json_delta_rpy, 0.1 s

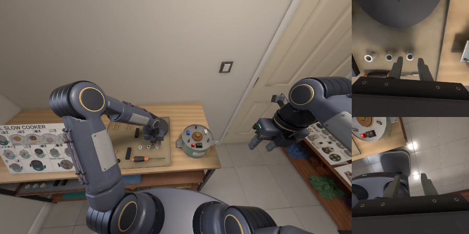R 283 -263 1222, 0 0 -100, 0 -100 0, 48. L 417 174 928, 0 0 -100, 5 -100 0, 34. Base. Camera 51 9 1593, 67 7 -74, 11 -99 0

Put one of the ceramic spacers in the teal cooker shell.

{"left": {"position": {"x": 0.1, "y": 0.0, "z": -2.2}}}
